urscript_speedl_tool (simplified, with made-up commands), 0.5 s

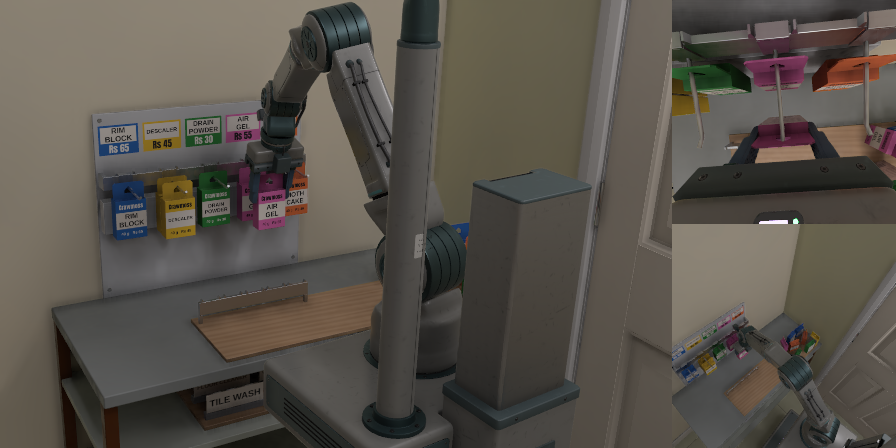R -121 583 1758, -12 97 22, 87 0 50, 63. Base. Camera 818, 1 34 94, 100 -3 0

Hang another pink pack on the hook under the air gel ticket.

speedl(in_tool([0.078, 0.000, 0.033, 0.00, 0.00, 0.00]), a=5)
rq_move(115)
set_base([0.000, 0.000, 0.000])
